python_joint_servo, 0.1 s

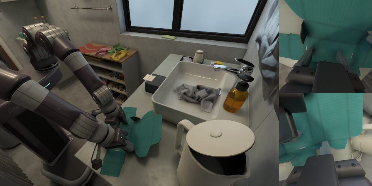R joints -7 52 31 51 37 21 -126, 662 -68 55, 45 27 -85, 86 12 49, 0. L joints -20 57 21 59 -10 33 34, 581 23 16, 20 3 -98, 12 -99 0, 77. Torso joints 701. Base. Camera 816 -295 559, -28 71 -64, 95 31 -7
right.servo_j([-0.120, 0.901, 0.540, 0.896, 0.642, 0.365, -2.199])
right.gripper.move(0.000)
left.servo_j([-0.347, 1.000, 0.362, 1.027, -0.169, 0.578, 0.596])
left.gripper.move(0.077)
torso.move(0.701)
base.move(0.000, 0.000, 0.000)

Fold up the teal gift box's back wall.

right.servo_j([-0.120, 0.809, 0.633, 0.949, 0.708, 0.338, -2.271])
left.servo_j([-0.350, 1.021, 0.361, 1.013, -0.189, 0.576, 0.615])
left.gripper.move(0.078)
torso.move(0.700)
